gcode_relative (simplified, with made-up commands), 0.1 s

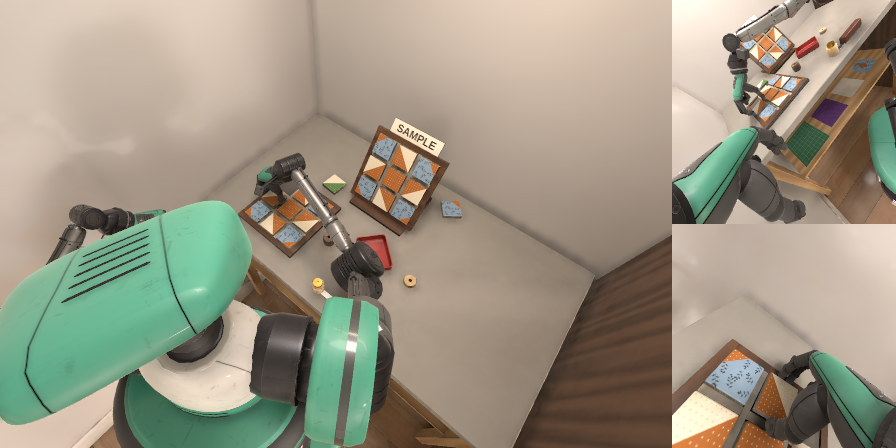R 566 103 31, -2 -3 -100, 53 85 -3, 55, tips 15 10 124, 24 80 126, 7 81 125, -10 43 57, -21 41 52. L 323 314 82, 0 -1 -100, -62 78 -1, 74, tips 15 -2 124, 24 -91 126, 7 -92 126, -10 -40 66, -21 -39 59. Base. Camera -46 -207 890, 53 9 -85, 16 -99 -1

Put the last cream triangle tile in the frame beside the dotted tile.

T1 G91 G1 X0.3 Y0.3 Z0.1 A-0.2 B-0.1 C0.0 S40.4
T1 M100 (thumb) -0.1 -3.5 0.4
T1 M100 (index) 0.0 2.2 0.3
T1 M100 (middle) 0.1 1.5 0.6
T2 G91 G1 X0.0 Y0.0 Z0.0 A0.0 B0.0 C0.0 S74.5
